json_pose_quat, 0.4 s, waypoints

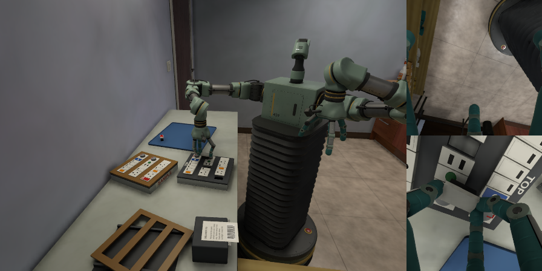R 484 -229 92, 0 2 -100, 45 -89 -2, 28, tips 0 -48 148, 6 7 145, -6 7 145. L 356 279 295, 0 0 -100, 0 -100 0, 142, tips 0 82 147, 71 -41 147, -71 -41 147. Base. Camera 1161 496 658, -62 -65 -43, -72 70 -1
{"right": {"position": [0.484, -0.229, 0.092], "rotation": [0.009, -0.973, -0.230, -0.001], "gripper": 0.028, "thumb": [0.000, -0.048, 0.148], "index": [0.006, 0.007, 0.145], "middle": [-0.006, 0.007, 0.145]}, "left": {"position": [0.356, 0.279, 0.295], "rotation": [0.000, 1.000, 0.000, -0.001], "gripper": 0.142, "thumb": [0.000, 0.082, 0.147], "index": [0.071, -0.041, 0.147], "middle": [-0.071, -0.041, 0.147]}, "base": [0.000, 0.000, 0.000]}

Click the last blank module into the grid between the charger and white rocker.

{"right": {"position": [0.519, -0.184, 0.091], "rotation": [0.012, -0.965, -0.261, -0.004], "gripper": 0.013, "thumb": [0.000, -0.027, 0.144], "index": [-0.005, -0.004, 0.136], "middle": [0.006, -0.004, 0.136]}, "left": {"position": [0.356, 0.280, 0.295], "rotation": [0.001, 1.000, 0.000, -0.001]}}
